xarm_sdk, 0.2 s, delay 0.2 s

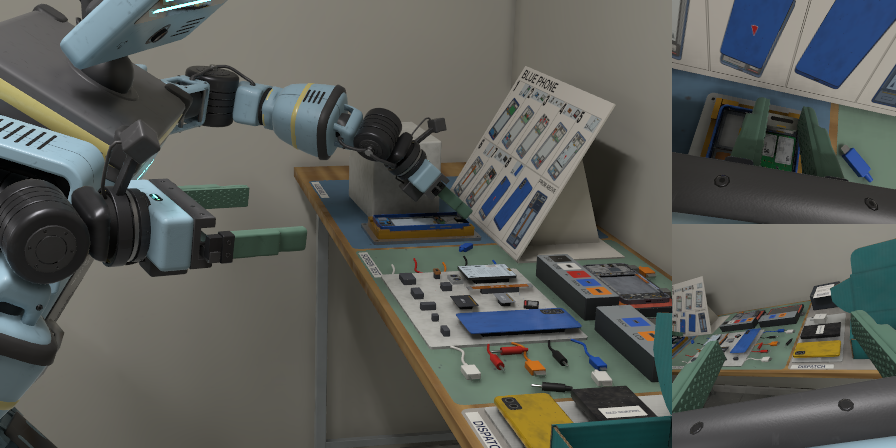R 373 -396 297, 85 53 -7, 52 -85 -8, 110. L 637 545 50, 73 16 -66, 22 -98 0, 26. Base. Camera 471 -1390 585, -3 96 -28, 100 3 1
right.set_servo_cartesian([373.3, -395.6, 297.2, -129.7, -83.7, -18.7])
right.set_gripper_position(850)
left.set_servo_cartesian([636.7, 544.8, 49.7, 179.6, -48.8, 12.7])
left.set_gripper_position(202)
base.move(0.0, 0.0, 0.0)

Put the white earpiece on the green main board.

right.set_servo_cartesian([373.3, -395.6, 297.1, -129.6, -83.7, -18.8])
left.set_servo_cartesian([636.9, 542.9, 45.5, 180.6, -49.0, 12.0])
left.set_gripper_position(165)
base.move(0.1, 0.2, 0.0)
